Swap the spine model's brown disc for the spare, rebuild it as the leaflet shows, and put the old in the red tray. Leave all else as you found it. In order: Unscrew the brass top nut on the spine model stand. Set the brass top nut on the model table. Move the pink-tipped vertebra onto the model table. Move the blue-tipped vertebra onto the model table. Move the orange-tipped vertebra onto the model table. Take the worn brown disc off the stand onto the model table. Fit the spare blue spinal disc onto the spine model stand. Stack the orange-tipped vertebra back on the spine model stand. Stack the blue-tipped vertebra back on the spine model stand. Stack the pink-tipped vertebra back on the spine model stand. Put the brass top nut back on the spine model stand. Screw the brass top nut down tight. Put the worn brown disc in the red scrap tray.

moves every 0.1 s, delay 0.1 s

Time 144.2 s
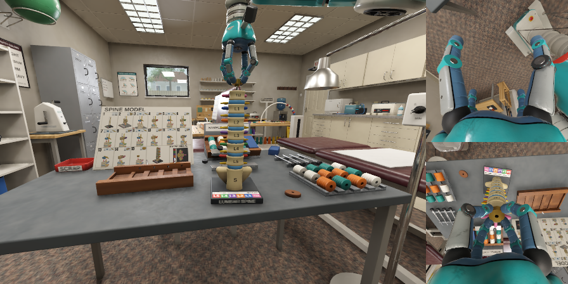C511 R517481360500600500421500562022t500482623i518500622m500517623r482500623e575448324 L410485261500600500590500544126t500573623i573500623m500427623r427500623e367452206 E473511

hold
R500498499i486499493m499484492r516499492
hold
R501500499
R502502500
R502503500
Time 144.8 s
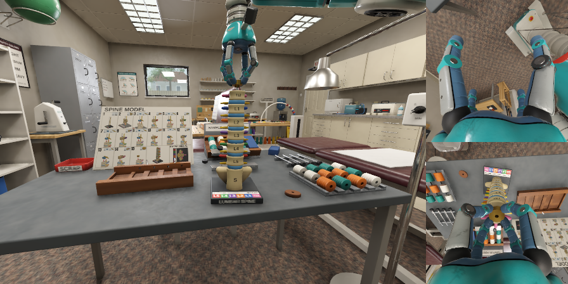C511 R517482360500600500421500562022t500482623i518500622m500517623r482500623e576448324 L410485261500600500590500544126t500573623i573500623m500427623r427500623e367452206 E473511

R501503499500504500500
R501502499500524500500
R502500499500544500500t500511494i483499491m499482490r518499490
R501500499500554500500t500513494i481499490m499480489r520499489e502494497
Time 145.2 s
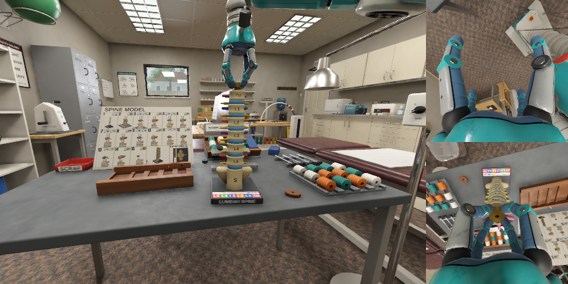C511 R517483360499600500446500584022t500482622i518500622m500517623r483500623e576448324 L410485261500600500590500544126t500573623i573500623m500427623r427500623e367452206 E473511

R501500499500557500500t500514493i479499488m499478487r522499488
R501500499500557500500i479499488m499478488r521499488
R501500499499556500500i479499488m499478488r521499488
R501499500499557500500i479499489m499478488r521499488
